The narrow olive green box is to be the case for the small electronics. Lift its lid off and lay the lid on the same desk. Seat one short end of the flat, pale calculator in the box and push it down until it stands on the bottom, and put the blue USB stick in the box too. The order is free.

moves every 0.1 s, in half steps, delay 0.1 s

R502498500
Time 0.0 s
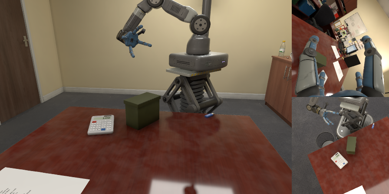C519 R487518499539507408412472461126t500427623i572500623m500572623r428500623e512466545

Rt500497499i503500499m500503499r497500499
Rt500488494i513500494m500513494r487500494
Rt500477485i524500485m500524485r476500485
Rt500473479i528500479m500528479r472500479
Rt500479481i522500480m500522480r478500480
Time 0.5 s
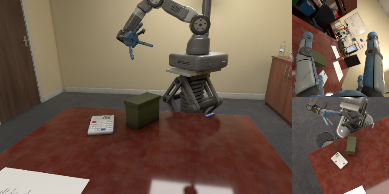C519 R487518499539507408412472461126t500407611i593500612m500593612r407500612e512466545

Rt500488488
hold
hold
R501498496502502500500t500499499i500500501m500500501r500500501
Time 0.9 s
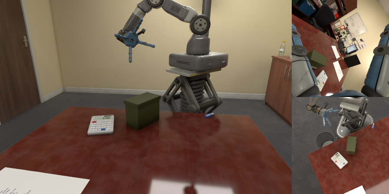C519 R487518499539507408412472461126t500396600i604500600m500604600r396500600e512466545

R500494486511510494500t500509508i487500510m500487510r513500510
R500490474522518487500t500512510i487500511m500487511r513500511
R501486465530526482500t500510507i487500509m500487509r513500509
R502484459535532479500t500504502i495500504m500495504r505500504
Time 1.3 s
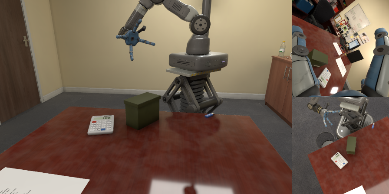C519 R487517495531515406408482466126t500404608i592500611m500592611r408500611e515461544

R502484453539538478500t500503500i496500503m500496503r504500503
R499484452541540478500t500506503i495500503m500495503r505500503
R501482451541540476500t500506505
R503482451541540476500t500505504
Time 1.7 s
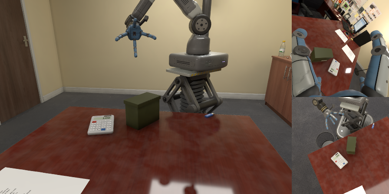C519 R486515486509539408400504492126t500410612i586500615m500586615r414500615e527447539

R503484451537542479500t500504503
R503486451536542481500t500503502i495500503m500495503r505500503
R504488453532542483500t500509505i485500507m500485507r515500507
R504488455527542488500t500504503i495500503m500495503r505500503
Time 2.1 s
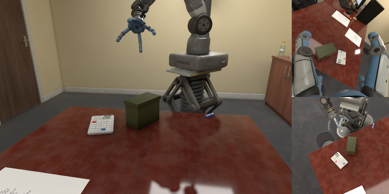C519 R487512474489565424406518529126t500416616i580500618m500580618r420500618e546436531

R505490461521540491500t500500501i504500498m500504498r496500498
R505492465517538492500t500497498
R506496469515532494500
R506496471512530496500t500499499
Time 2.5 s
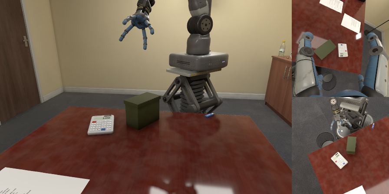C519 R488511468476574438417518553126t500417617i582500617m500582617r418500617e553434529

R504496473508528497500
R505496475506524497500
R505498475504522497500
R505500477502524498500
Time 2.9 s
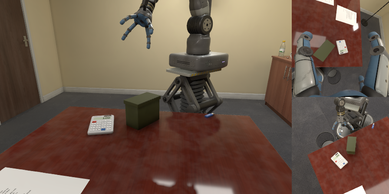C519 R488511462467579448429516569126t500416617i583500617m500583617r417500617e556433526

R503500477498524498500
R503500475495524497500
R504504473492524497500
R506506471483526496500
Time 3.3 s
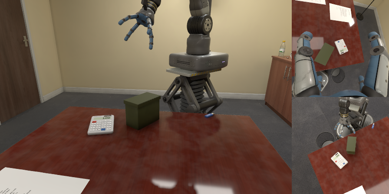C519 R489511457460578453443518580126t500416617i583500617m500583617r417500617e556434524

R510510466473530494500
R509512462463534495500
R507514463461530495500
R506512467461524495500
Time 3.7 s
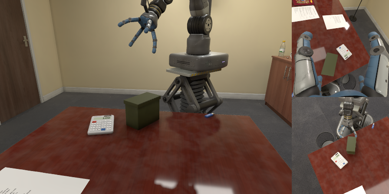C519 R490514449450568446465541584126t500416617i583500617m500583617r417500616e555435519

R507510475465516497500
R507508481471512496500
R503504490484508498500
hold
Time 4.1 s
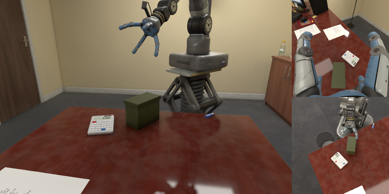C519 R491516444446558439474557578126t500416617i583500617m500583617r417500616e554436517

hold
R500498502
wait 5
R500500502
R500510502e500512502
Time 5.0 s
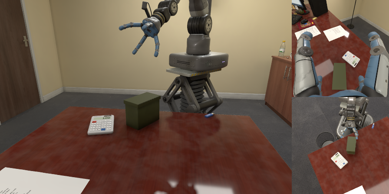C519 R491516444445557439474558577126t500416617i583500617m500583617r417500616e554436516

R500522500e500526502
R500536500e500538502
R500542500e498542500
R500552500e495546495
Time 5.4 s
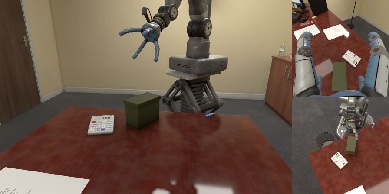C519 R491522444445557439474558577126t500416617i583500617m500583617r417500616e554441516

R498546500e497544496
R498540500e500542500
R500538502e500542502
R500538502e500540502
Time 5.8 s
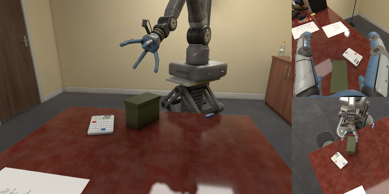C519 R491534444445557439474558577126t500416617i583500617m500583617r417500616e553453516

R500538500e500540500
R500536500e500540502
R500538500e502540502
R500540500e500542500
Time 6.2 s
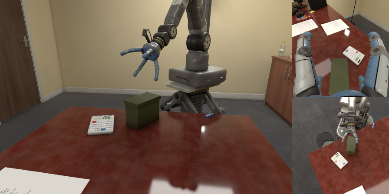C519 R491541444445557439474558577126t500416617i583500617m500583617r417500616e553459516

R500538500e500542502
R500540500e500542502
R500540502e500542502
R500540502e500542500
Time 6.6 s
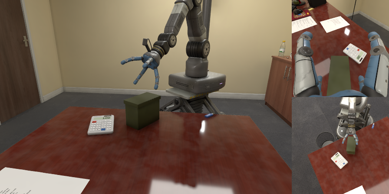C519 R491551444445557439474558577126t500416617i583500617m500583617r417500616e553470516

R500534500e503540504
R500524500e505534505
R500512500e503520506
hold
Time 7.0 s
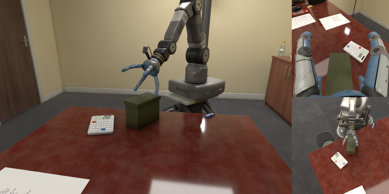C519 R491557444445557439474558577126t500416617i583500617m500583617r417500616e554477516

hold
hold
hold
R493510493
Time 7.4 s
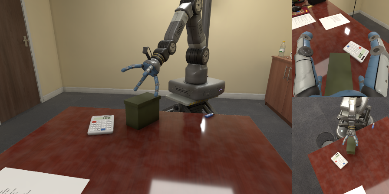C519 R491557444445557439474558577126t500416617i583500617m500583617r417500616e554477517

R488518484
R487526482500502498500
R490528483
R493528491
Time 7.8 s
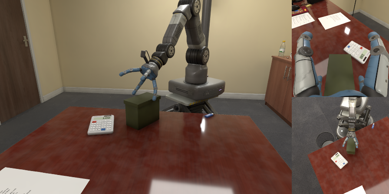C519 R489561441445558439475558577126t500416617i583500617m500583617r417500616e551479513

R498524498t500504502i497500502m500497502r503500502
R503514504t500505503i495500503m500495503r505500503
R505504505t500505504i496500503m500496503r504500503
R507500507t500504503i496500503m500496503r504500503
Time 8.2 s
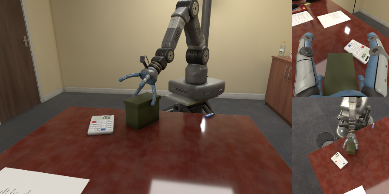C519 R489565441445557439475558577126t500421619i580500619m500580619r420500619e549482510

R505500507t500504502i496500502m500496502r504500502
R505502505t500505502i495500503m500495503r505500503
R505502505i494500503m500494503r506500503
R503502504
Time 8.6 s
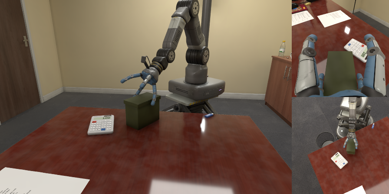C519 R490566442445557439475558577126t500426622i575500622m500575622r425500622e549481510

R503502504t500506501i490500501m500490501r510500501
R503504504t500508501i496500501m500496501r504500501
R502504502i495500500m500494500r503500500
Rt500498500i497500501m500497501r503500501
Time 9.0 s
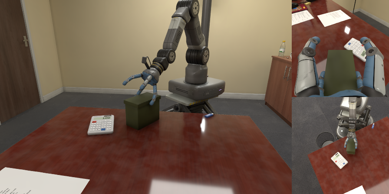C519 R490567442445557439475558577123t500432623i568500623m500569623r431500623e549481510

Rt500499501i489500503m500488503r512500503
Rt500503502i485500504m500485504r517500504
Rt500510503i479500503m500478504r523500504
Rt500511503i481500502m500476504r524500504
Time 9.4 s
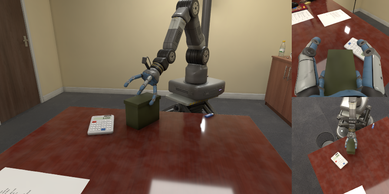C519 R491567443445558439475558578118t500434625i558500626m500565624r435500624e549481510

Ri486500501r524500503
hold
Rt500502500m500477503
Rt500501500
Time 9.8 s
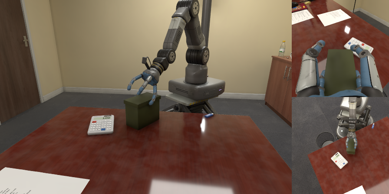C519 R491567443446558439475558578108t500443627i541500628m500564624r436500624e549481510

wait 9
R500488500
R500476500
R502462498498500502500
R507454489
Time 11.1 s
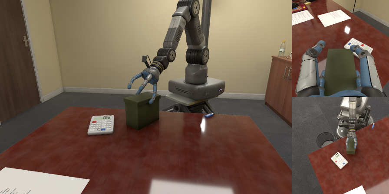C519 R491565442445558439475558578107t500443627i541500628m500564624r436500624e550480511

R527456462492496501500
R547464433488492502500
R559478417488494500500
R561498417492496497500
